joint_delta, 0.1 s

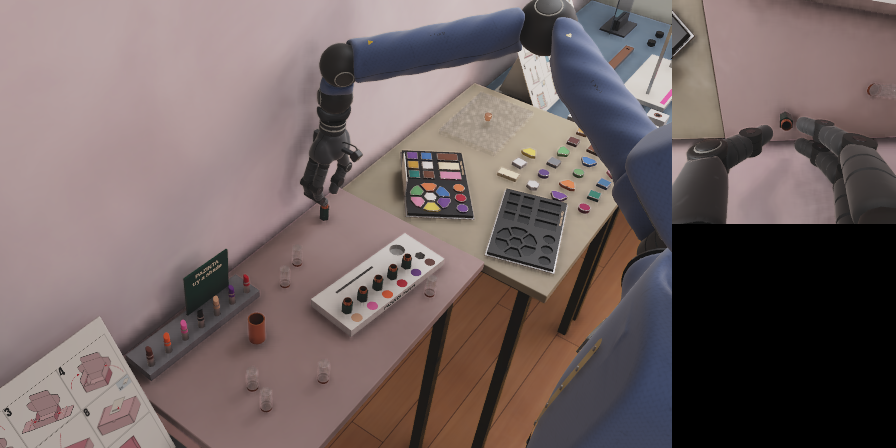R joints 110 42 -120 88 -72 16 53, 857 -351 83, 2 4 -100, 14 99 4, 29, tips 0 -26 176, 15 25 178, -15 26 178. Torso joints 620. Camera 105 819 1211, 39 -64 -66, -83 -56 4

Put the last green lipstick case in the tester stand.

R497502501504505494504499t500499500i500501500m500500500
